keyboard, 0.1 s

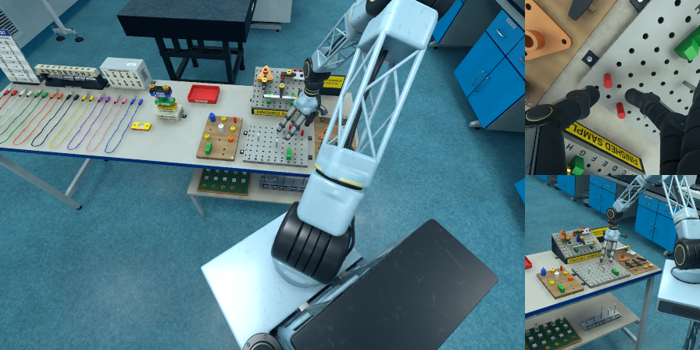R 188 793 772, -5 100 -5, -83 -7 -56, 33, tips 0 -30 175, 30 115 165, 0 27 178, -30 114 165. Camera 875, 0 85 53, 100 0 0

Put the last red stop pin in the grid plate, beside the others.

> a20 r8 w6 index 0 3 -1 ring 0 1 -1
